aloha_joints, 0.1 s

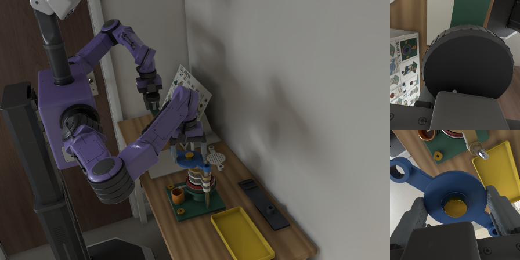R joints 132 86 62 129 -38 -121 12, 376 -329 286, 1 1 -100, 95 -31 0, 84. L joints 117 35 81 123 -36 -102 24, 356 58 301, 0 0 -100, -100 4 0, 31. Torso joints 763. Base. Camera 94 -1236 974, 27 81 -52, 93 -36 -6
[2.049, 0.612, 1.416, 2.141, -0.625, -1.775, 0.417, 0.33, 2.305, 1.506, 1.073, 2.251, -0.656, -2.120, 0.218, 0.89, 0.763, 0.000, 0.000, 0.000]

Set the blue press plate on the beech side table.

[2.049, 0.616, 1.419, 2.143, -0.625, -1.774, 0.415, 0.24, 2.287, 1.789, 1.007, 2.329, -0.796, -2.206, -0.141, 0.79, 0.763, 0.000, 0.000, 0.000]
